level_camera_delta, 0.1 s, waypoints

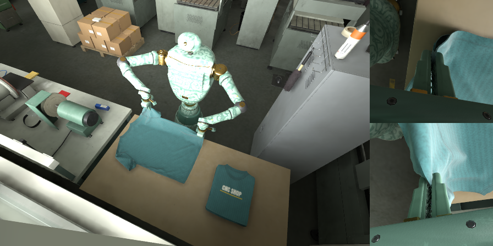R -270 1102 939, 3 100 8, -40 9 -91, 4. L 157 1197 728, 3 100 5, -39 6 -92, 4. Base. Camera 1283, 2 81 58, 100 -2 0

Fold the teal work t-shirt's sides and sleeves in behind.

R488493473500500500499 L496497488505499498498 B500500500
